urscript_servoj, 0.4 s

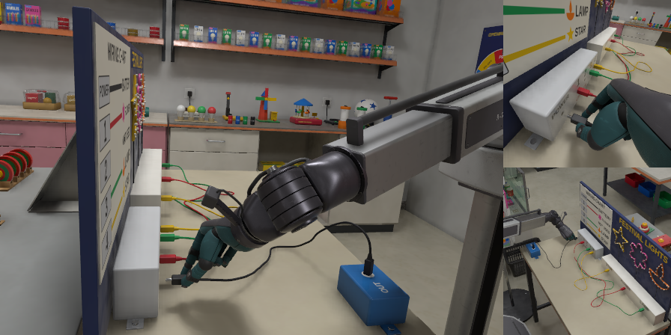R joints -18 76 201 -49 -71 136, 786 86 50, 51 -3 -86, -5 -100 0, 0, tips 17 35 121, 16 60 122, 7 33 73, -8 30 66, -17 31 59. Torso joints 703. Base. Camera 875 633 363, -31 -92 -23, -95 30 7
servoj([-0.3120, 1.3201, 0.201, -0.8509, -1.2337, 2.3805])
rq_move(255)
set_thumb([0.017, 0.035, 0.121])
set_index([0.016, 0.060, 0.122])
set_middle([0.007, 0.033, 0.073])
set_ring([-0.008, 0.030, 0.066])
set_little([-0.017, 0.031, 0.059])
set_torso([0.703])
set_base([0.000, 0.000, 0.0000])

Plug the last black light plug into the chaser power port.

servoj([-0.3041, 1.3271, 0.212, -0.8421, -1.2348, 2.3636])
set_thumb([0.017, 0.041, 0.119])
set_index([0.017, 0.054, 0.121])
set_middle([0.007, 0.033, 0.072])
set_ring([-0.009, 0.030, 0.064])
set_little([-0.016, 0.031, 0.059])
set_base([0.000, 0.000, 0.0001])
